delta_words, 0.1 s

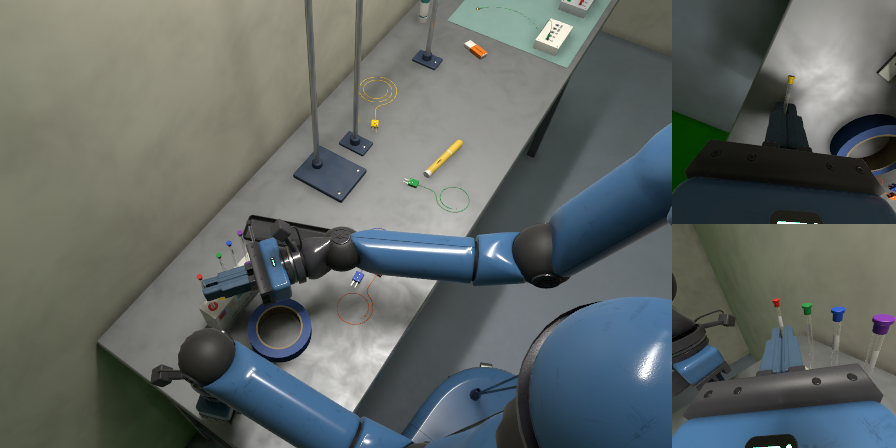R -207 810 399, -95 2 -32, -32 0 95, 4. L -174 934 251, 0 100 0, 24 0 97, 5. Base. Camera 946, -1 84 54, 100 1 0

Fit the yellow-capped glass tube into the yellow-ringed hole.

R right 0 tipaway 0 open 9 L right 0 open 2 B500500500
